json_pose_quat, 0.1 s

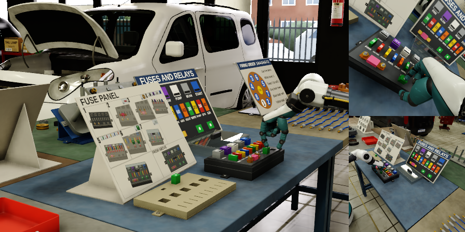R 482 -524 79, 2 0 -100, 98 -20 2, 15, tips 15 26 124, 15 68 125, 6 43 74, -10 40 66, -22 39 59. Base. Camera 209 970 457, 37 -91 -19, -92 -38 1
{"arm": {"position": [0.482, -0.524, 0.079], "rotation": [0.007, 0.774, 0.633, 0.008], "gripper": 0.015, "thumb": [0.015, 0.026, 0.124], "index": [0.015, 0.068, 0.125], "middle": [0.006, 0.043, 0.074], "ring": [-0.010, 0.040, 0.066], "little": [-0.022, 0.039, 0.059]}, "base": [0.000, 0.000, 0.000]}

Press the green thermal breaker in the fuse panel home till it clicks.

{"arm": {"position": [0.483, -0.525, 0.086], "rotation": [-0.001, 0.774, 0.633, 0.002], "gripper": 0.016, "index": [0.015, 0.069, 0.126], "middle": [0.006, 0.044, 0.074], "little": [-0.021, 0.039, 0.059]}}
